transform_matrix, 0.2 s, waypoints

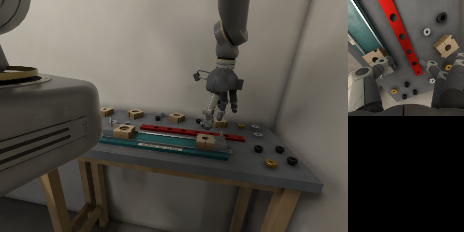R 556 -163 77, 7 4 -100, 98 -17 6, 70, tips 0 -48 175, 30 123 158, 0 46 178, -30 123 159. Base. Camera 15 -262 268, 85 41 -33, 45 -89 5
matrix: 0.171 0.983 0.069 0.556 0.984 -0.174 0.043 -0.163 0.054 0.060 -0.997 0.077; gripper: 0.070; thumb: 0.000 -0.048 0.175; index: 0.030 0.123 0.158; middle: 0.000 0.046 0.178; ring: -0.030 0.123 0.159
base: 0.000 0.000 0.000

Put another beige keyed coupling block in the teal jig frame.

matrix: 0.487 0.864 0.125 0.614 0.867 -0.496 0.045 -0.165 0.101 0.086 -0.991 0.078; gripper: 0.071; thumb: 0.000 -0.048 0.176; index: 0.030 0.124 0.158; ring: -0.030 0.124 0.158
